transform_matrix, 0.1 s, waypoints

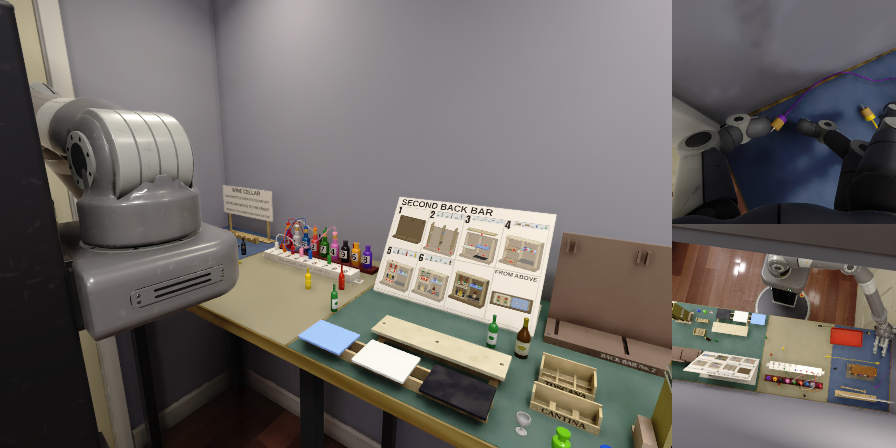R 282 842 895, 41 62 -67, 89 -43 14, 31, tips 0 -29 158, 30 125 157, 0 26 160, -30 124 157. Base. Camera -106 -501 1275, 73 64 -25, 66 -75 1
matrix: 0.208 0.890 0.405 0.282 0.656 -0.434 0.617 0.842 0.725 0.138 -0.675 0.895; gripper: 0.031; thumb: 0.000 -0.029 0.158; index: 0.030 0.125 0.157; middle: 0.000 0.026 0.160; ring: -0.030 0.124 0.157
base: 0.000 0.000 0.000

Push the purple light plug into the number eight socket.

matrix: 0.187 0.895 0.405 0.283 0.642 -0.423 0.639 0.849 0.744 0.140 -0.654 0.880; gripper: 0.032; middle: 0.000 0.027 0.160
base: 0.000 0.000 -0.001
